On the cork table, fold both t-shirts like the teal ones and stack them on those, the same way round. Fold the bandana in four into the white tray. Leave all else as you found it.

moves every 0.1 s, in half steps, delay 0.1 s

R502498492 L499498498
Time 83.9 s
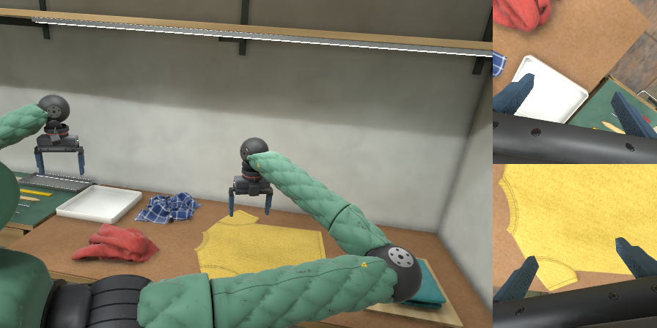C520 R512633489500600500598500521110e585608390 L355614503500600500402500479110e259612440

R511480488500506500500e503500497
R527454480500514500500e503440472
R540426470500520500500
R541420466498522501500
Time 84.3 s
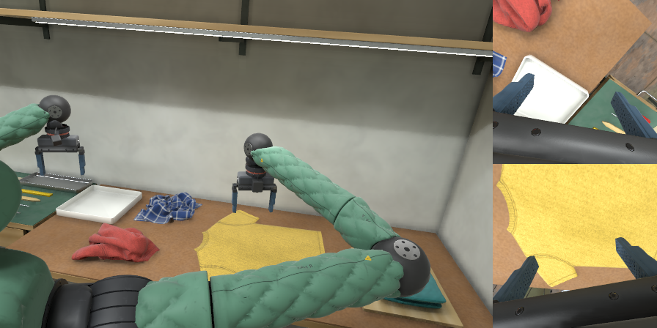C520 R516627487500600499599500514110e586600386 L355614504500600500402500479110e260612440

R540420470498524501500 L499496498
R541424473496524501500
R541422473496524501500
R542420471496524499500
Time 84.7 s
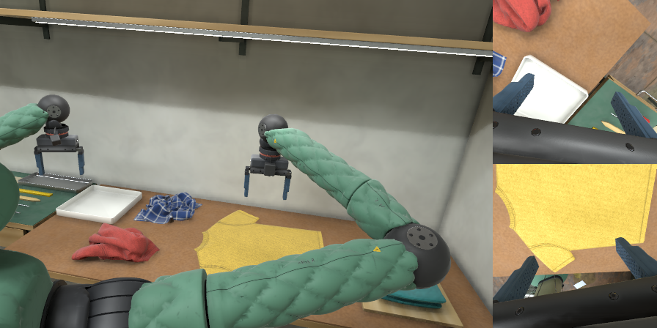C520 R525611481498600497600502497110e585586376 L355614503500600500402500479110e260612440

R542418471498524500500
R539420472498524500500
R540420470496524499500
R539422472496524499500
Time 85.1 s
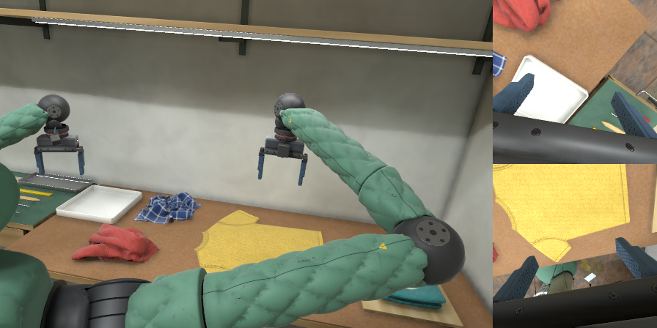C520 R534594475498600496598502479110e584578368 L355614503500600500402500479110e260612440

R539422472498524501500e488458481
R539420472498522501500e486454480
R542418471496524499500e482446479
R540424470496524499500e469418468
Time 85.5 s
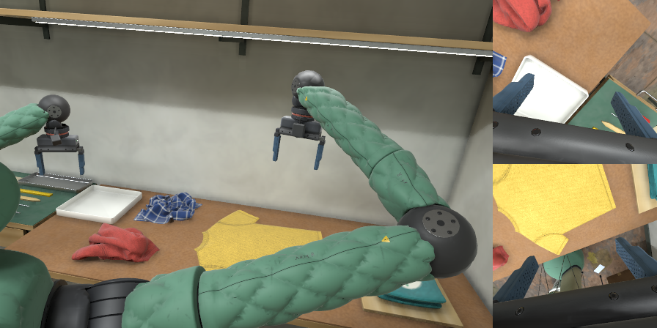C520 R543578470496600494593502463110e582569361 L355614503500600500402500479110e260612440

R537424472498522500500e445378446
R537420472498522500500e423354441
R531430474498520500500e425374460
R518460486e456432488
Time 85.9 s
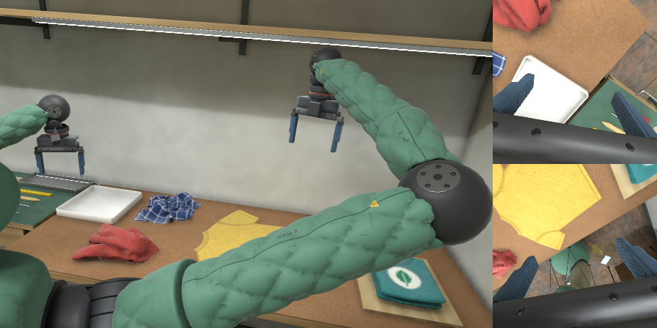C520 R551562464494600492585501447110e571546349 L355614503500600500402500479110e259612440

R507488496500504500500
R502500500500500500500 L502498500
hold
R500500500500500500500
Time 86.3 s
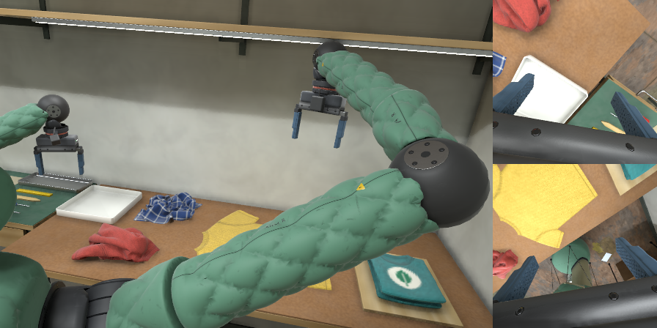C520 R552560463495599491584500446110e566538346 L354614503500600500402500479110e260612440

hold
R502500500
R497500497
R494504492
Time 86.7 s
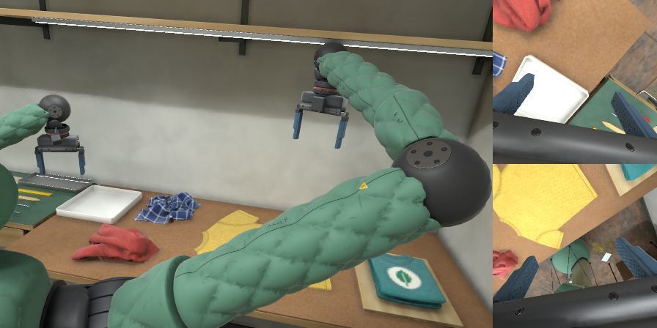C520 R553561464494599491584500446110e566538347 L355614504500600499402500479110e260612440

R493504486
R495508486
R497506493
hold
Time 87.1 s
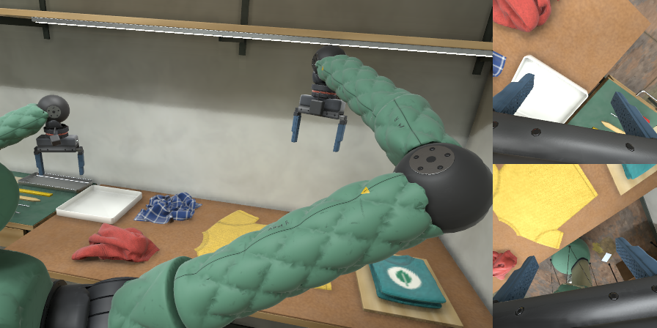C520 R552563462495599491584500446110e567539345 L354614503500600500402500479110e259612440

hold
hold
L501482496500514498500e502476500
R499496496 L505466495502530499500e502446499
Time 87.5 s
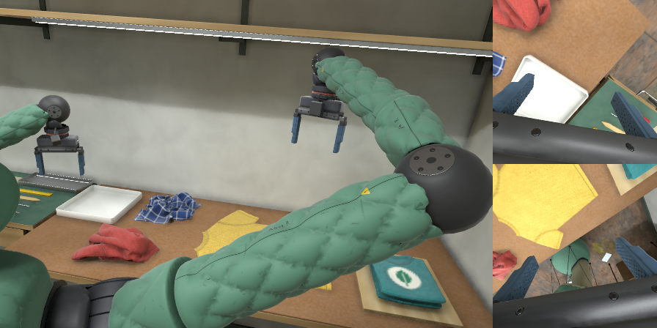C520 R552563463494599491584500446110e567539345 L355614503500600500402500480110e260612440

L507456496502536499500e503432497
L509458496502536499500e501438494
L507458496502536499500e505438495
L507460496502536499500e504442493
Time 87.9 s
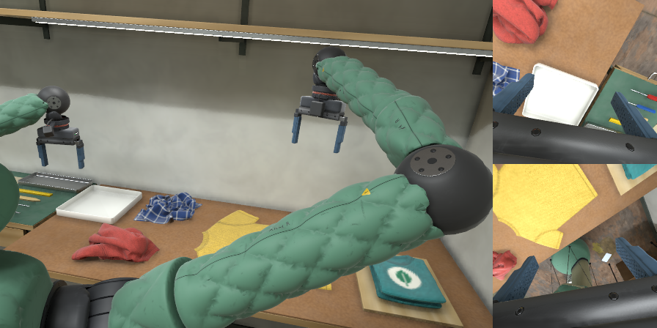C520 R552563463494599491584500446110e567539345 L357606503501600501400501506110e258599438

R497496497 L507460496502536499500e508442494
L507460496503536497500e506444491
L507460496503536497500e508446492
L507458496502536499500e512446493
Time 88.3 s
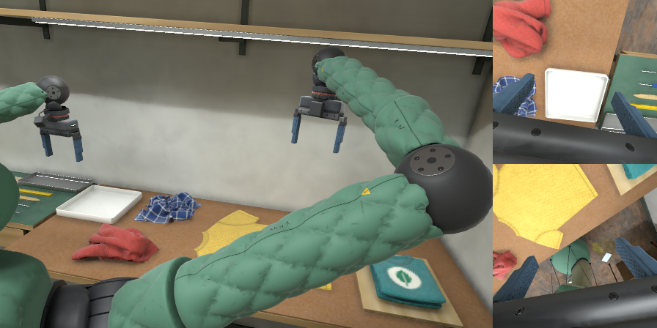C520 R552564463494599491584500446110e567539345 L358598503503600502405502532110e258586435

L509458496502536499500e514448493
L509460496502536499500e512448491
L507460496502534499500e513446489
L507458496502536499500e514452491
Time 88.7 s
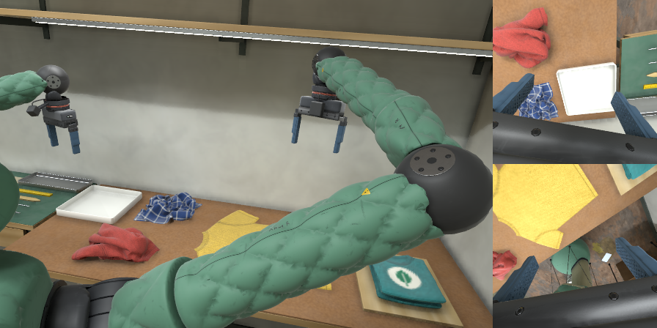C520 R552563463494599491584500446110e567539345 L361590502504600503417502556110e259575432

L507460496502536499500e516472500
L509462496502536499500e517492508
L507460496503536497500e518494510
L507460496502534499500e518478502
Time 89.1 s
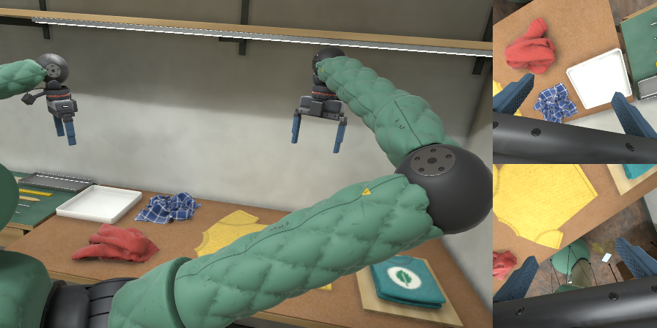C520 R552563463494599491584500446110e567539345 L363583502506600503435502576110e261567430

L508458494502534499500e519464496
L508458494502536499500e518474500
L507460496502536499500e519488507
L507462496502536499500e520480503
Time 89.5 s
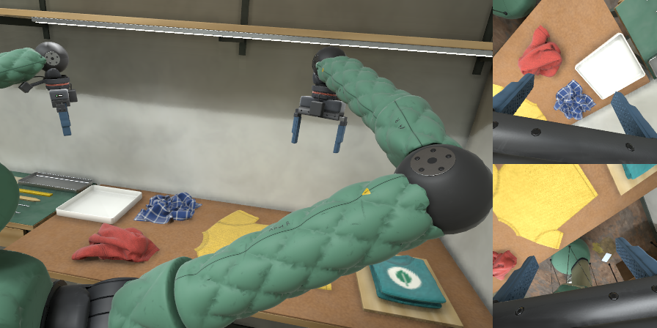C520 R552563462494599491584500446110e567539345 L365574501508600502457501590110e263561429

L507462496502536499500e521468497
L507462496502532499500e520476501
L503476495502520499500
hold
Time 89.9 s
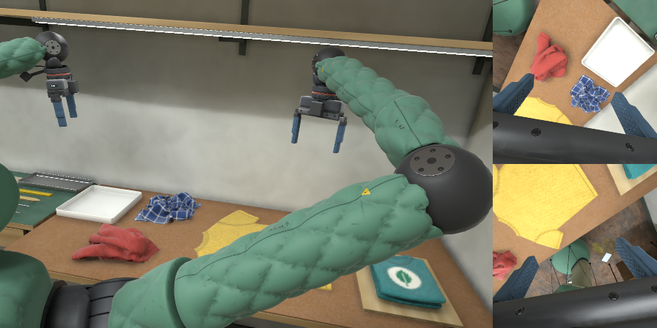C520 R552563463494599491584500446110e567539345 L367567501509600502480500598110e266556428

hold
hold
L499496498
hold
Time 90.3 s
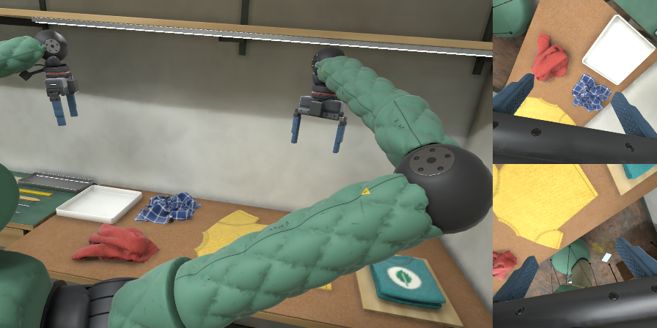C520 R552563463494599491584500446110e567539345 L366567501510599502482500598110e266556428

L499494496
L497494493
hold
hold
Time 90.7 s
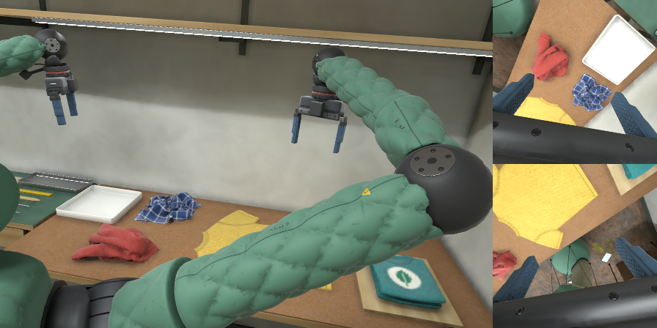C520 R552563463494599491584500446110e567539345 L366566501510599502482500598110e266556428

L499496498
hold
L501496496499502498500
L505492495499508485500
L512490493498512473500
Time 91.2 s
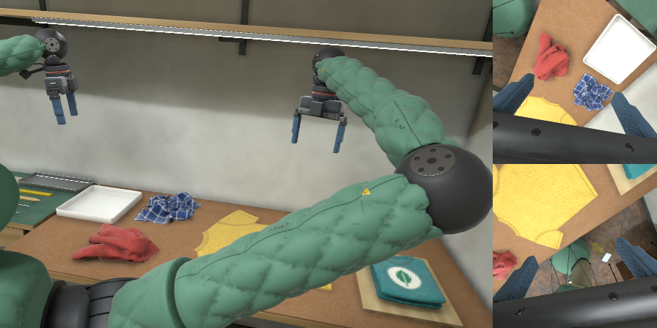C520 R552563463494599491584500446110e567539345 L367566501511599501483501599110e266556428

L514488493498516467500
L516486492498518467500e487544513
L516484492498516467500e489542514
L517484490498516467500e490548516
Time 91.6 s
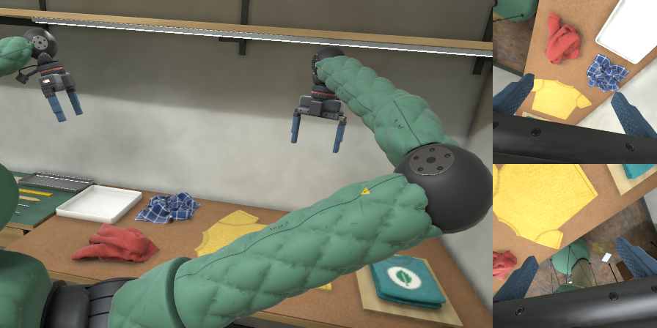C520 R552563463494599491584500446110e567539345 L370564500534594497495505600110e262564429

L517486490498516467500e492552517
L514486491498518467500e496550518
L514484491498518467500
L514484491498516467500
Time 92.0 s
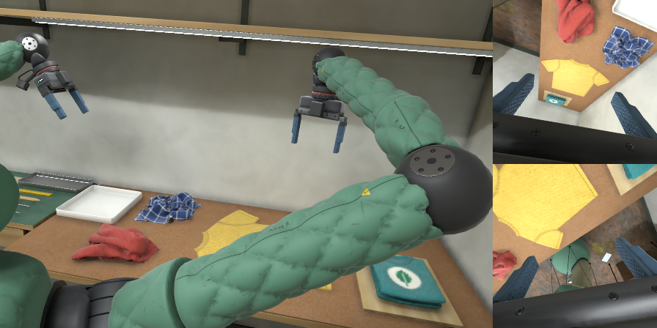C520 R552563463494599491584500446110e567539345 L374561498555583490509506599110e259573431

L515484489498516467500
L515482489496516466500
L513482489496518466500
L512484491498518467500e510556521
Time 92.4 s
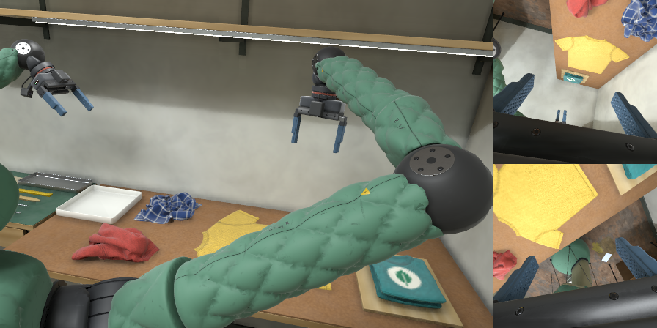C520 R552563463494599491584500446110e567539345 L377558497571567480522505597110e258585435

L512484491497516469500
L511482490497514470500
L504488493498510481500
hold
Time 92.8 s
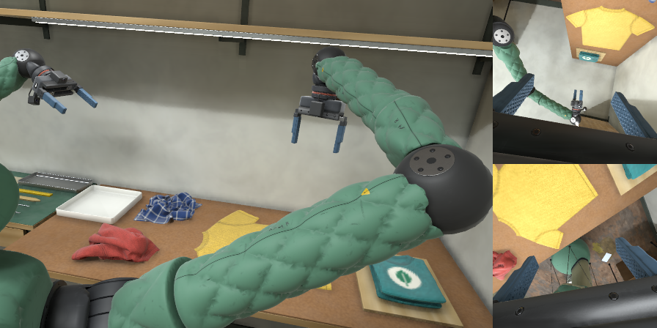C520 R552563463494599491584500446110e567539345 L380555495581550470534501594110e259595438

hold
hold
L499498496
hold
L499500496
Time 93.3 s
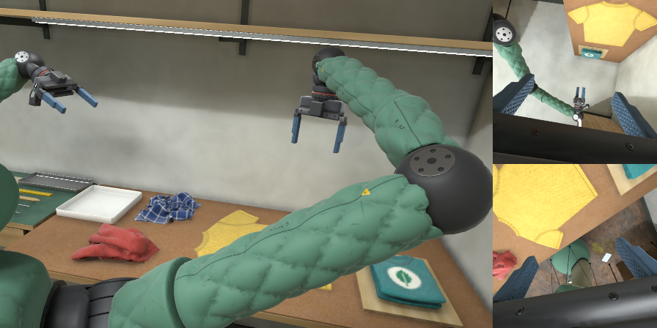C520 R552563463494599491584500446110e567539345 L380555495582549469535500594110e260597439

L499500496
hold
hold
R482520496502498499460e484476498 L491522504501492513460
R466546494505496497460e480472489 L483546512501486523460
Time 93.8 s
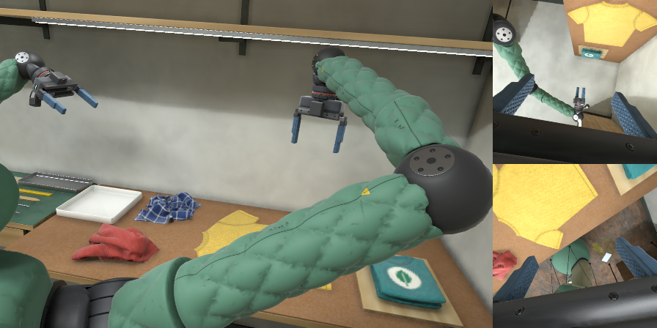C520 R552563463494599491584500446110e567539345 L380555495582549469535500594110e260598438

R457556492507496496460e492490490 L476556515501482529460
R459558492507496496460e509512498 L478556515501482531461
R464558494507496497479e514518503 L482554514501484531500
R464558496507496497500e513518505 L480556516499482529500
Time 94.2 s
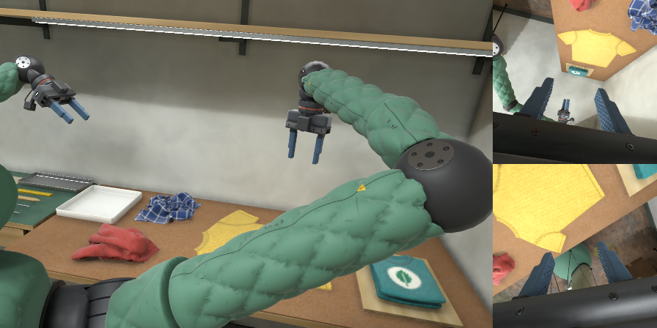C520 R544575462498600495586499448053e565537340 L376566498574564479523506597050e256593435

R460556495507496497500e520528511 L477556517501482529500
R453552497507494497500e524536520 L474554516501482529500
R440536512504492499500e518522545 L478540513500486527500
R423522531502490499500e508502572 L480530516501488523500
